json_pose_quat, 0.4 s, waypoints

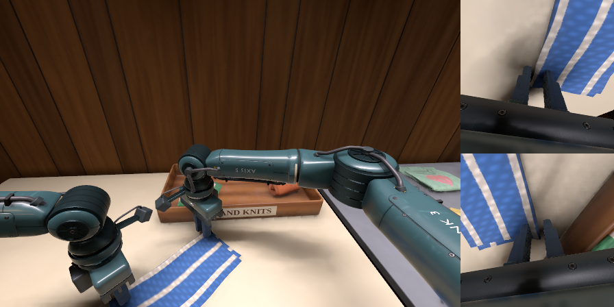R 465 44 801, 0 0 -100, 75 67 0, 20. L 329 195 801, -1 0 -100, -74 -67 1, 19. Base. Camera 120 -6 1211, 88 -6 -47, -7 -100 0
{"right": {"position": [0.465, 0.044, 0.801], "rotation": [0.001, -0.409, -0.913, 0.001], "gripper": 0.020}, "left": {"position": [0.329, 0.195, 0.801], "rotation": [0.002, 0.915, -0.404, -0.005], "gripper": 0.019}, "base": [0.000, 0.000, 0.000]}

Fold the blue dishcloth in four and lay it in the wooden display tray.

{"right": {"position": [0.470, 0.048, 0.795], "rotation": [0.000, -0.409, -0.913, 0.001]}, "left": {"position": [0.334, 0.200, 0.795], "rotation": [0.001, 0.915, -0.404, -0.005]}}
